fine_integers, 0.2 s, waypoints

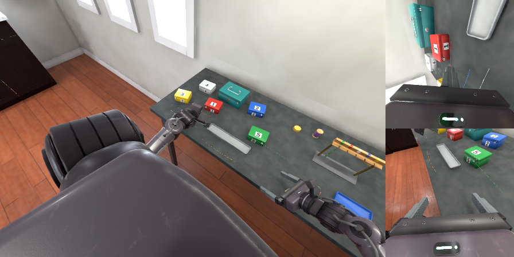R 500 15 904, 13 81 -57, 99 -15 0, 110. L 513 491 919, 74 34 -58, -59 -10 -80, 0. Camera 103 58 1574, 38 46 -80, 77 -64 0
50037,1472,90389,-17829,-15301,-9353,11000,51292,49149,91928,-17956,13525,-5496,0

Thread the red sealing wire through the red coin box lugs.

50033,1411,90394,-17935,-15252,-9316,11000,51555,52096,91809,-17973,13363,-5290,86
